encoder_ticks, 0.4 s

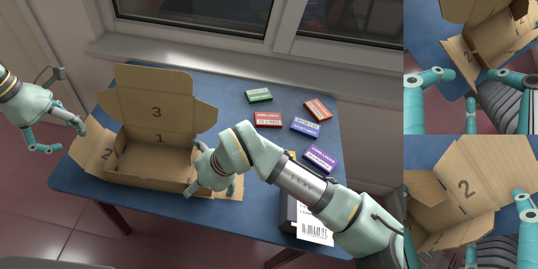R joints 73 54 -75 117 -124 91 14, 463 -199 42, 14 30 -94, -92 -30 -23, 136, tips 0 -105 133, 71 41 147, -35 22 149. L joints 106 41 -103 103 -90 75 -58, 502 118 141, 4 -39 -92, -8 -92 39, 59, tips 0 38 139, 32 -18 139, -33 -19 139. Torso joints 202. Base. Camera 194 -214 620, 58 4 -81, 10 -99 2
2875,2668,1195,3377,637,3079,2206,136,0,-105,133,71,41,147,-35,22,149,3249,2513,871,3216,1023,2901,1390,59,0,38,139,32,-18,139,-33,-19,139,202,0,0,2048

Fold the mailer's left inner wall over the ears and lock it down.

2838,2673,1205,3353,672,3042,2191,121,0,-97,138,66,42,149,-32,19,149,3079,2650,973,3128,1230,2848,1104,59,0,38,140,33,-19,140,-33,-19,139,202,0,0,2048
